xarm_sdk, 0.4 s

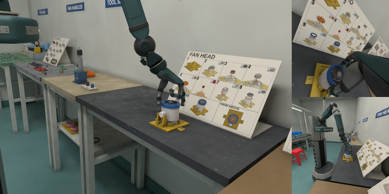R 633 -99 91, -2 -3 -100, 99 -15 -2, 51, tips 16 2 125, 15 93 125, 6 43 69. Base. Camera 321 -860 343, 26 93 -27, 97 -26 4
arm.set_servo_cartesian([632.9, -99.1, 90.6, -178.9, 2.0, 81.6])
arm.set_gripper_position(453)
arm.move_thumb(15.7, 1.6, 124.7)
arm.move_index(15.5, 92.6, 125.4)
arm.move_middle(6.4, 42.7, 69.1)
base.move(0.0, 0.0, 0.0)

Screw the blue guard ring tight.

arm.set_servo_cartesian([631.0, -95.8, 89.7, -178.9, 34.4, 120.0])
arm.set_gripper_position(462)
arm.move_thumb(14.8, 1.0, 124.7)
arm.move_index(15.5, 92.9, 125.4)
arm.move_middle(6.5, 43.3, 73.5)
